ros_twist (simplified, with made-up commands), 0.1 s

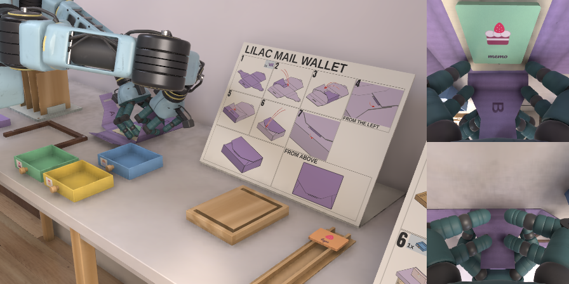R 417 -186 34, 2 56 -83, -100 3 0, 13, tips 19 -15 109, 19 14 108, -19 15 109, -19 -15 109. L 419 -148 19, -2 -46 -89, 100 -4 0, 64, tips 19 40 124, 19 -40 124, -19 -41 124, -19 40 124. Base. Camera -408 -1157 521, 68 63 -38, 68 -73 0

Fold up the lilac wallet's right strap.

right_twist: {linear: {x: 0.002, y: -0.010, z: -0.014}, angular: {x: 0.00, y: 0.00, z: 0.00}}
right_gripper: {position: 0.014}
right_thumb: {thumb_x: 0.000, thumb_y: 0.000, thumb_z: 0.000}
right_index: {index_x: 0.000, index_y: 0.000, index_z: 0.000}
right_middle: {middle_x: 0.000, middle_y: 0.000, middle_z: 0.000}
right_ring: {ring_x: 0.000, ring_y: 0.000, ring_z: 0.000}
left_twist: {linear: {x: 0.001, y: -0.005, z: -0.013}, angular: {x: 0.64, y: -0.03, z: 0.02}}
left_gripper: {position: 0.062}
left_thumb: {thumb_x: 0.000, thumb_y: 0.000, thumb_z: 0.000}
left_index: {index_x: 0.000, index_y: 0.000, index_z: 0.000}
left_middle: {middle_x: 0.000, middle_y: 0.000, middle_z: 0.000}
left_ring: {ring_x: 0.000, ring_y: 0.000, ring_z: 0.000}
cmd_vel: {linear: {x: 0.000, y: 0.000}, angular: {z: 0.00}}
